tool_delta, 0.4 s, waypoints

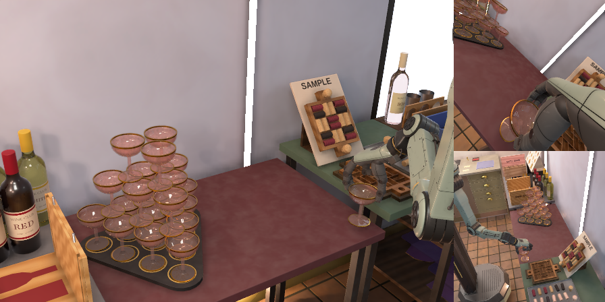R 416 761 1271, 0 100 0, -69 0 72, 78, tips 20 7 149, 31 105 150, 8 104 150, -13 49 72. Base. Camera 1638, 1 45 89, 100 -2 0

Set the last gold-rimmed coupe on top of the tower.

R547545432499501498485t501513500i499492500m500495500r500501497 B500500500
